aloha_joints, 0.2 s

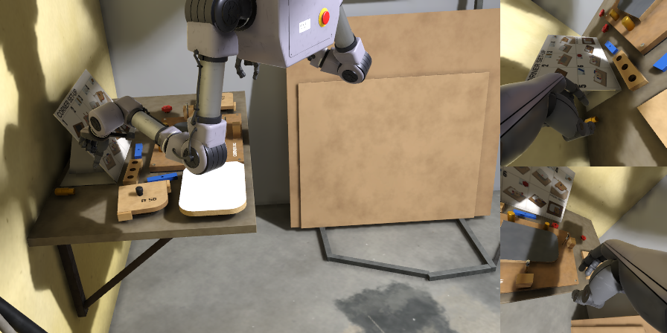R joints -16 28 134 19 -78 15, 385 -327 207, 0 0 -100, 100 9 0, 38, tips 15 20 124, 23 73 126, 5 74 125, -11 40 66, -27 38 59. L joints -3 11 108 18 -59 -40, 491 315 117, 27 26 -93, -81 58 -7, 19, tips 15 -23 124, 23 -71 125, 5 -43 74, -11 -40 66, -27 -38 59. Torso joints 658. Base. Camera -768 1117 876, 55 -67 -50, -79 -61 -5
[-0.059, 0.186, 1.884, 0.309, -1.029, -0.701, 0.20, 0.015, -0.023, 0.124, 0.023, -0.071, 0.125, 0.005, -0.043, 0.074, -0.011, -0.040, 0.066, -0.027, -0.038, 0.059, -0.282, 0.480, 2.346, 0.340, -1.355, 0.257, 0.40, 0.015, 0.020, 0.124, 0.023, 0.073, 0.126, 0.005, 0.074, 0.125, -0.011, 0.040, 0.066, -0.027, 0.038, 0.059, 0.658, 0.000, 0.000, 0.000]

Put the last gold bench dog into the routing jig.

[-0.050, 0.190, 1.868, 0.315, -1.022, -0.704, 0.20, 0.015, -0.023, 0.124, 0.023, -0.071, 0.125, 0.005, -0.044, 0.075, -0.011, -0.040, 0.067, -0.027, -0.038, 0.060, -0.281, 0.479, 2.346, 0.339, -1.355, 0.256, 0.40, 0.015, 0.021, 0.124, 0.023, 0.073, 0.126, 0.005, 0.074, 0.125, -0.011, 0.040, 0.066, -0.027, 0.038, 0.059, 0.658, 0.000, 0.000, 0.000]
